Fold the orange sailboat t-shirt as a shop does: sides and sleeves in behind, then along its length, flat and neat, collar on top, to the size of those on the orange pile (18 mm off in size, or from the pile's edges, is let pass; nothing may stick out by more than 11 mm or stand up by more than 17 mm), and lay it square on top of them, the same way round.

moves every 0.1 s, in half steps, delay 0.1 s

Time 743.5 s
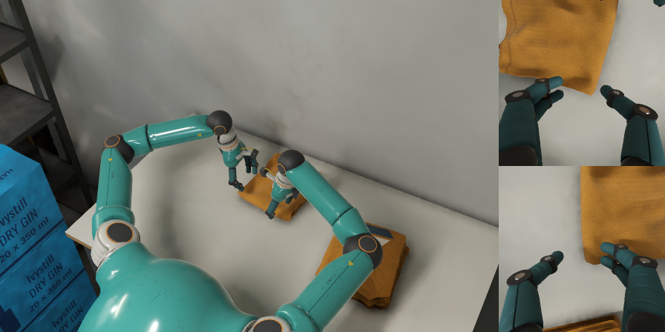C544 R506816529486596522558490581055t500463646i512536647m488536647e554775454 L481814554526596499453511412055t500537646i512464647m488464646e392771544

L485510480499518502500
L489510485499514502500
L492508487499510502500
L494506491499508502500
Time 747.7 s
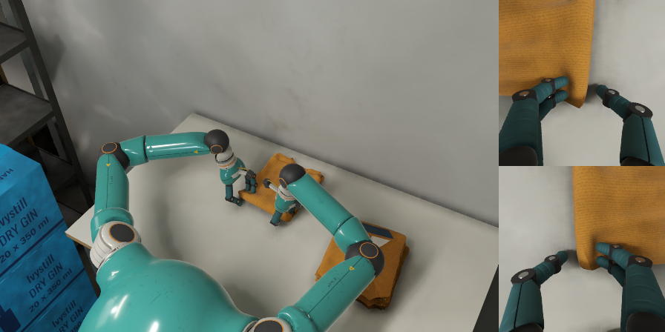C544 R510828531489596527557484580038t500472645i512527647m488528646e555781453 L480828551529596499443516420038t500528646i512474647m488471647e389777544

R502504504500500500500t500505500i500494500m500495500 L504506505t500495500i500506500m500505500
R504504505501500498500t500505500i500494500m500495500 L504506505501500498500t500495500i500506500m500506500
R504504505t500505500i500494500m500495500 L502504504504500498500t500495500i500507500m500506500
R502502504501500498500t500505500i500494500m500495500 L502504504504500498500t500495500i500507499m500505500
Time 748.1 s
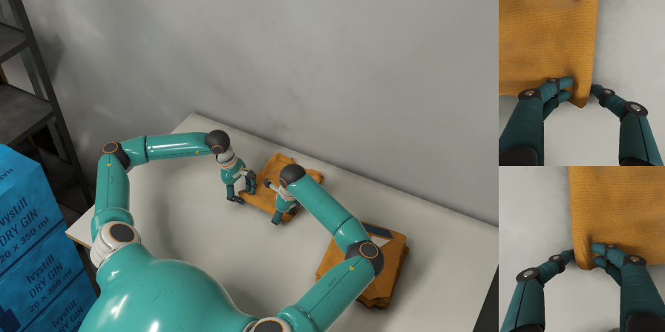C544 R510828532490596528557483580026t500478645i512520647m488524646e555781453 L481828552529596500443518420027t500522646i512480647m488476647e389777544

R502502504504502498500t500505500i500494499m500496500 L504504505502500497500t500495500i500507499m500506500
R504504505504502498500t500505500i500494499m500496500 L504504505502500497500t500495500i500507499m500506500
R504504505502500497500t500505500i500494500m500496500 L504504505504500498500t500495500m500506500
R504502505502500497500t500505500i500495500m500496500 L502504504t500495500i500505500m500506500
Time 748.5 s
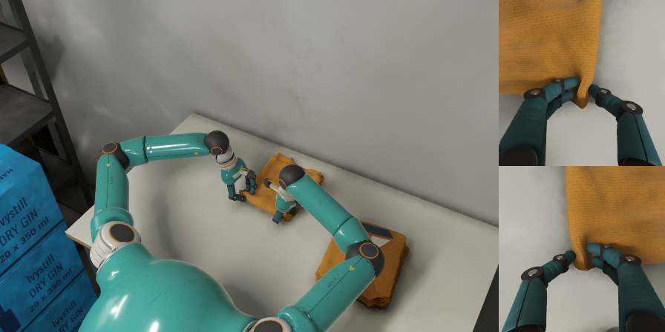C544 R511828533492595530557479579016t500483646i512514647m488520646e555781453 L482828553531595503443521420015t500516646i512487647m488482647e389777543

R504502505504500498500t500506500i500495500m500496501 L502504504504502498500t500495500i500505500m500506500
R504502505504500498500t500506499i500494499 L502504504t500495500i500506500m500506500
R503502502504500498500t500507499i500493499m500496500 L502504504502500497500t500494499i500507499m500506499
R503502502t500507499m500495500 L502504504t500493499i500507499m500507499
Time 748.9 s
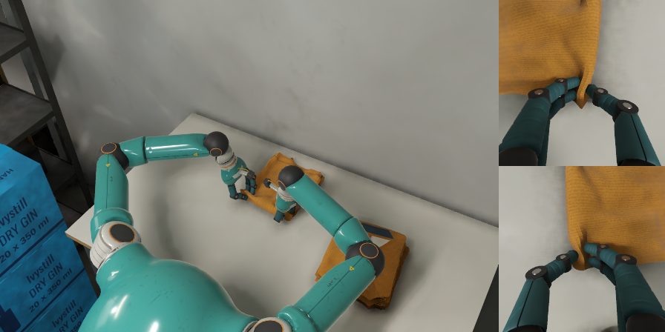C544 R511828534494594533557476579009t500487646i512511647m488516647e555781452 L482828554533594505443524421008t500513646i512490648m488486647e388777543

R502504504501500498500t500502499i500494499m500495500 L500504503503500500500t500498499i500508499m500507499
Ri500493499m500494500 Lt500497498i500504498m500502499
R502504501m500494499 Lt500485493i500513494m500511495
Ri500493499m500493499 Lt500473486i500521489m500519491
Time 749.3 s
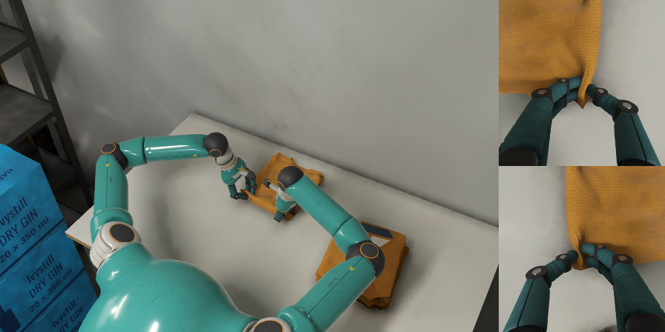C544 R512828534495594534556475579008t500486647i512508648m488514647e555781452 L482828554534594507444526422007t500514646i512491648m488487647e388777543

Ri500497499m500498499 Lt500468481i500526486m500525488
Rt500515494i500489495m500490496 Lm500524488
Rt500526487i500481490m500481492
Rt500532481i500475486m500475488
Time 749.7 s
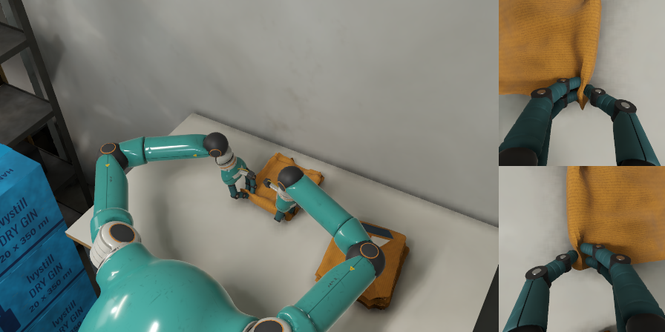C544 R512828534495594534556475579004t500488646i512506647m488512647e555781452 L482828554534594507444526422002t500510645i512492648m488489646e388777543

hold
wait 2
R500500500 L500500503
R500494500500500500500 L500494503
R500486500m500478489 L500486503
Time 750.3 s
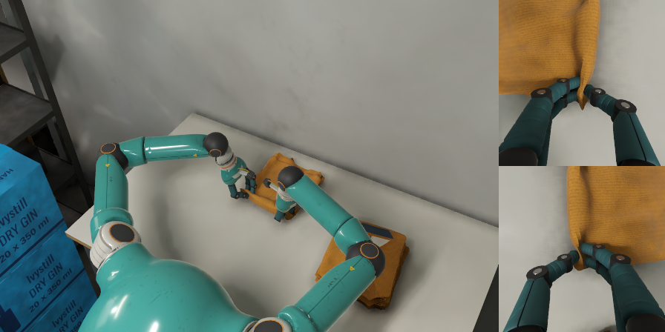C544 R512828534495594534556475579002t500489646i512506647m488510646e555781452 L482828554534594507444526422002t500510645i512492648m488489646e388777543

R500478500 L500480503501498498500
R502470501501498498500 L500472503e498480499
R502466501 L500466503
R500466500503498500500 L500464503501500498500
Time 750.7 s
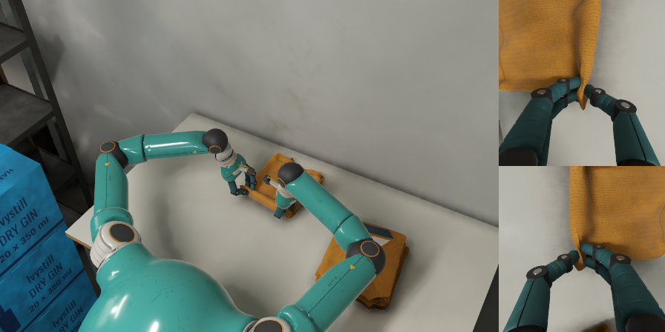C544 R512822534495594535556474579002t500489646i512506647m488509646e555777452 L483822555534594507444527421002t500510645i512492647m488490646e388774543

R500468500 L500466503
R502464501 L502464504
R502464501501500498500 L502464504501498498500
R503466502 L503464502
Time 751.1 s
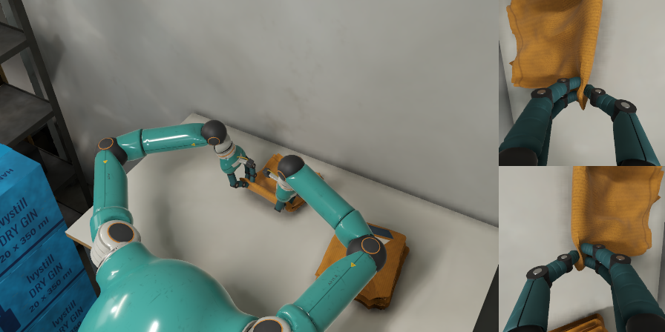C544 R512816534495593536555473579002t500489646i512506647m488509646e555775452 L483816555535593508444527421002t500510645i512492647m488490646e388772543

R503464502 L503466502
R503464502501500498500 L503466502
R503466502 L503466502501500498500
R505466503 L503464502
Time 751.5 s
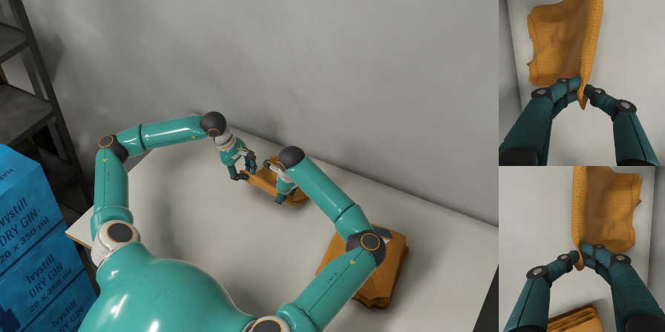C544 R513808535496593536555472579002t500489646i512506647m488509646e555771453 L483808556535593508445528421002t500510645i512492647m488490646e390769543

R505466503501498498500 L502464504
R505466503 L505466503503500500500
R505466503e497474498 L505466503
R505470503e498478499 L503470502
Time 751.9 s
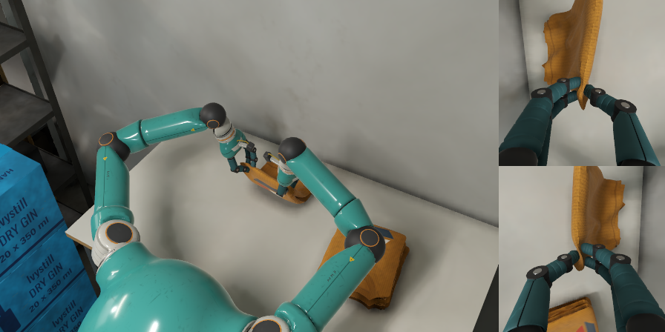C544 R514800536497593537554470579002t500489646i512506647m488509646e554765453 L484800557536593510446530422002t500510645i512492647m488490646e392766543

R503474502503500500500 L503474502e506490499
R503486502 L502484501500500500500e503494500
R502478504 L503480502
L500498500
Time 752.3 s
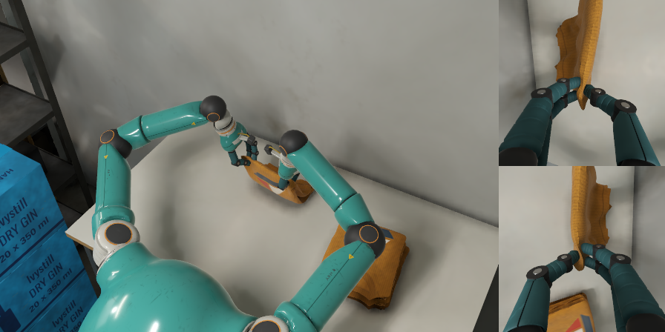C544 R515794536497592538554469578002t500489646i512506647m488509646e553763453 L485794557537592510446530422002t500510645i512492647m488490646e393764543

hold
hold
R501500498
hold
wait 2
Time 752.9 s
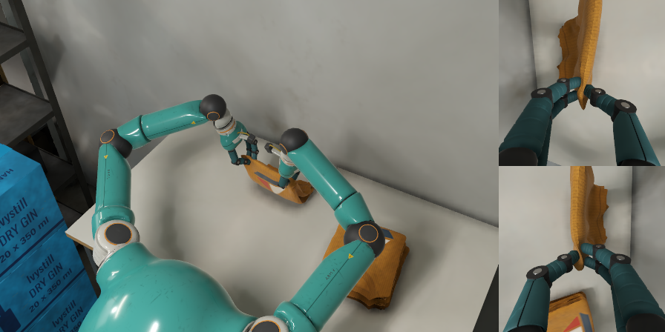C544 R515794536497592538554469578002t500489646i512506647m488509646e553762453 L485794557537592510446530422002t500510645i512492647m488490646e393764543

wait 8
R500496500 L500494500
R500490500 L500490500
R500484500 L500484500
R500480500 L500480500
R500476500499500502500 L501476498499498502500
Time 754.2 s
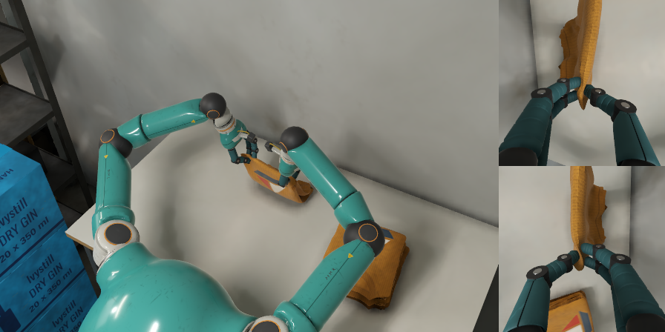C544 R515792536497592538554470578002t500489646i512506647m488509646e553761453 L485792557537592510446530422002t500510645i512492647m488490646e393764543

R501472498 L501472498
R502468497 L501468498
R502466497498498499500 L501464498
R501464498497498500500 L502462497497500500500
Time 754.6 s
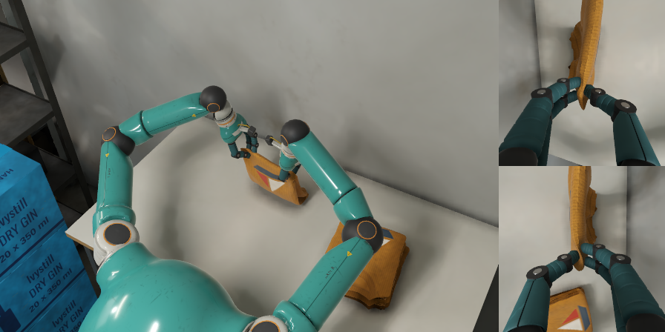C544 R515785536496593538554470579002t500489646i512506647m488509646e551757454 L485785557536593510446529421002t500510645i512492647m488490646e396760543

R502464497 L501464496
R504464498 L503464495
R503466495 L502464494
R503466495497500500500 L502464494499498502500
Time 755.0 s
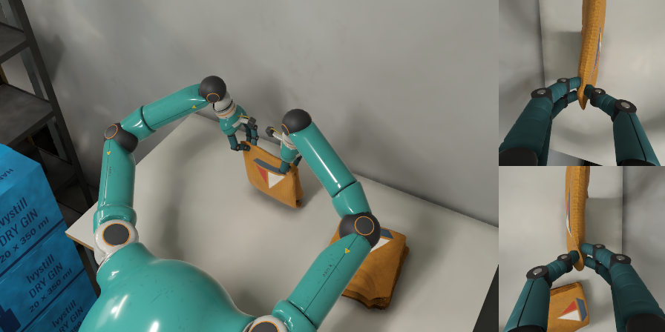C544 R516777535495593536554472579002t500489646i512506647m488509646e550753454 L486777556536593509446528421002t500510645i512492647m488490646e399757543

R503464495 L503466492
R503464492496498502500 L503466490496498502500
R504464488496498502500 L502464487496498502500
R503464482496498502500 L501462481496498502500
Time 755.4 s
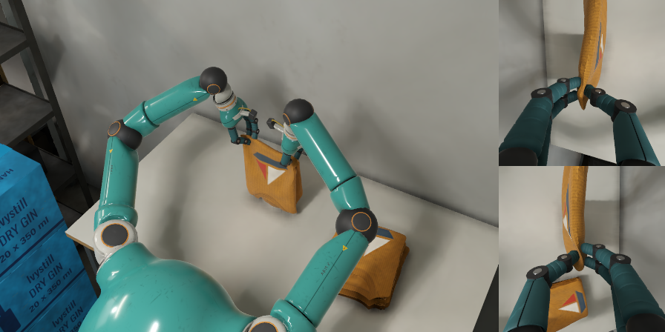C544 R516771534494594535554474580002t500489646i512506647m488509646e548750454 L486771554534594508447526420002t500510645i512492647m488490646e402755542

R502466480496498502500 L499464477496500502500
R502468477496498502500 L500468476496498502500
R503472475496500502500 L501472474496498502500e509470491
R501476474496498502500 L501478474496498502500e503466490
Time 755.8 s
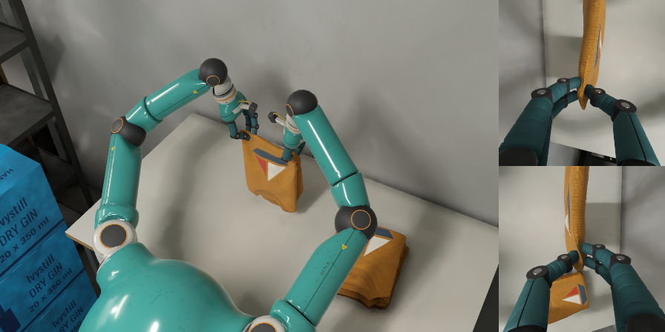C544 R516763530492594532553477582002t500489646i512506647m488509646e547746453 L486763550533594506447523418002t500510645i512492647m488490646e406751541

R501480474496498502500 L500480473496498502500e501474491
R504484473496498502500e510490485 L501484471
R505486472496500502500e513482478 L504486471496500502500
R505490469496500502500e516480474 L505488469496500502500e507484493
